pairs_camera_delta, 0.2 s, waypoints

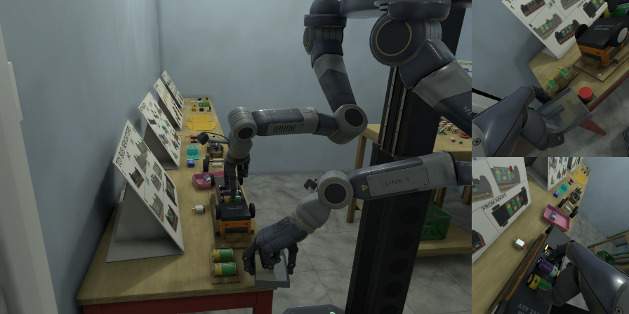R -14 100 1000, 0 98 18, -13 -18 98, 63, tips 15 8 125, 23 86 125, 6 86 125, -10 40 66, -22 39 59. L 80 250 746, -2 94 34, 100 3 -3, 68, tips 16 -6 124, 23 -89 126, 7 -89 125, -10 -43 56, -22 -42 51. Base. Camera 530, 2 -94 -34

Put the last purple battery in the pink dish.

R: position x=+2 y=+8 z=-18 rotation rx=-0.1 ry=-0.1 rz=+0.0 grip=-8 thumb thumb_x=+0 thumb_y=-1 thumb_z=+0 index index_x=+0 index_y=+0 index_z=+0 middle middle_x=+0 middle_y=+0 middle_z=+0 ring ring_x=+0 ring_y=+0 ring_z=-1 little little_x=+0 little_y=+0 little_z=+0 | L: position x=+0 y=+1 z=-1 grip=-14 thumb thumb_x=+3 thumb_y=-48 thumb_z=-13 index index_x=-3 index_y=+26 index_z=-3 middle middle_x=-1 middle_y=+26 middle_z=-6 ring ring_x=+0 ring_y=+1 ring_z=+0 little little_x=+0 little_y=+0 little_z=+0 | base forward=+0 left=+0 turn_left=+0.0
